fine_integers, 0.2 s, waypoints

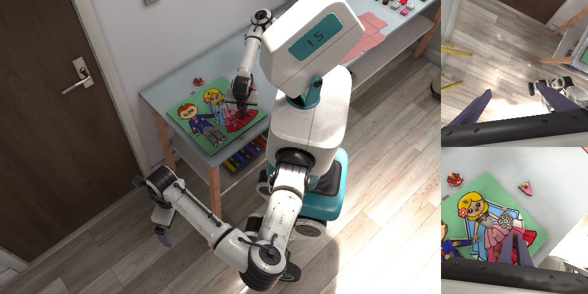R 304 -239 46, 4 -34 -94, -99 -12 0, 10. L 349 404 267, 0 0 -100, 0 -100 0, 128. Base. Camera 84 754 1304, 17 -52 -84, -96 -28 -2
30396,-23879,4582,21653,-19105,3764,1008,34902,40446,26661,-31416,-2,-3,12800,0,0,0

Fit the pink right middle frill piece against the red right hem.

30397,-23880,4282,21676,-19076,3746,0,34903,40446,26654,-31413,-3,6,12800,60,-9,-7
